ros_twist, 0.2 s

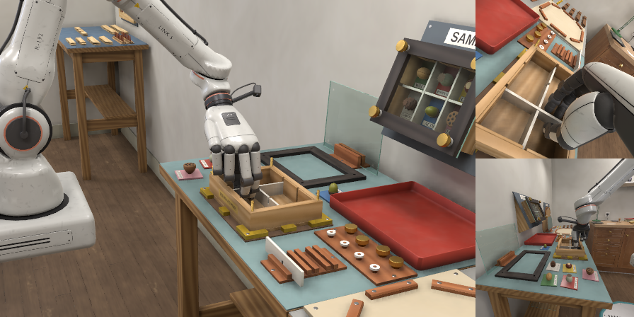R 517 -120 38, 1 -6 -100, -2 -100 6, 17, tips 21 47 176, 34 86 178, 9 85 178, -14 57 88, -30 56 82. Base. Camera 19 -1267 555, 37 87 -33, 92 -39 1

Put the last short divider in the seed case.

twist: {linear: {x: 0.004, y: 0.001, z: 0.026}, angular: {x: 0.00, y: 0.00, z: 0.00}}
gripper: {position: 0.017}
thumb: {thumb_x: 0.000, thumb_y: 0.000, thumb_z: 0.000}
index: {index_x: 0.000, index_y: 0.000, index_z: 0.000}
middle: {middle_x: 0.000, middle_y: 0.000, middle_z: 0.000}
ring: {ring_x: -0.001, ring_y: 0.001, ring_z: 0.007}
little: {little_x: -0.003, little_y: 0.002, little_z: 0.009}
cmd_vel: {linear: {x: 0.000, y: 0.000}, angular: {z: 0.00}}
